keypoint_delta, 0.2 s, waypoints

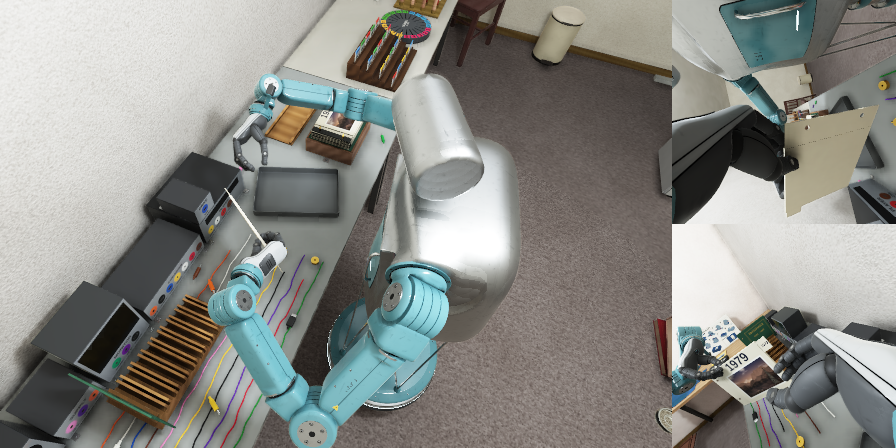R -168 790 713, 41 37 -84, -91 18 -37, 22, tips 15 28 124, 24 65 125, 6 65 125. L -132 807 485, -35 50 79, -86 17 -49, 0, tips 16 -38 124, 23 -54 125, 8 -53 126. Base. Camera 1110, 4 83 55, 100 -5 0

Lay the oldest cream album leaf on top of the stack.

R500500500496501498504499502t500500500i500500500m500500500 L517497525520490516514491508t500483493i499507497m497511494 B500500500
